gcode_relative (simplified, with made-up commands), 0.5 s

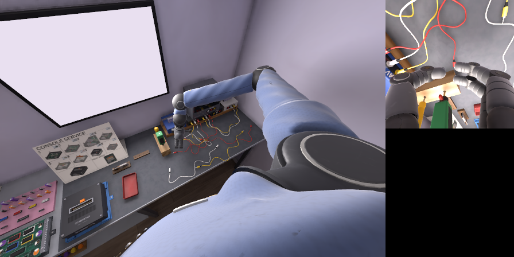R 613 -192 117, 3 11 -99, -90 43 2, 16, tips 0 -20 159, 15 19 160, -15 19 160. Base. Head -29 52. Camera 123 -44 926, 54 -29 -79, -48 -88 0

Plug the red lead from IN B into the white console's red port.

G91 G1 X-4.8 Y30.4 Z-79.5 A-1.1 B-0.8 C9.2 S16.1
